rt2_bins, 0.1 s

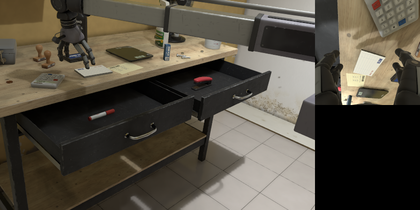R 1007 329 233, 6 -22 -97, 96 28 0, 124, tips 18 -70 146, 18 70 147, -18 70 147, -18 -70 147. Camera -59 961 645, 61 -66 -44, -70 -71 9

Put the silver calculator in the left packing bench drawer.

0 131 139 129 124 127 141 6 128 128 128 128 128 128 128 128 128 128 128 128
